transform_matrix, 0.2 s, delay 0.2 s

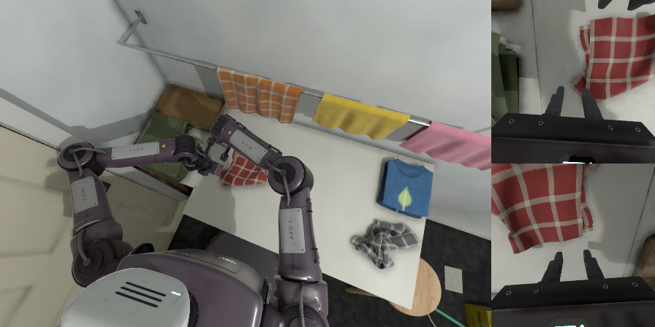R 580 63 89, 24 -5 -97, 20 98 0, 36. L 450 153 89, 21 -6 -98, -25 -97 1, 31. Base. Camera 218 -125 988, 29 16 -94, 24 -97 -9
right matrix: -0.949 0.197 0.245 0.580 0.191 0.980 -0.049 0.063 -0.249 0.000 -0.968 0.089; gripper: 0.036
left matrix: 0.947 -0.247 0.205 0.450 -0.240 -0.969 -0.059 0.153 0.213 0.006 -0.977 0.089; gripper: 0.031
base: 0.000 0.000 0.000

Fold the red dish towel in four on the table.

right matrix: -0.949 0.199 0.243 0.579 0.192 0.980 -0.050 0.062 -0.248 -0.001 -0.969 0.060
left matrix: 0.947 -0.247 0.206 0.450 -0.240 -0.969 -0.058 0.152 0.214 0.006 -0.977 0.060
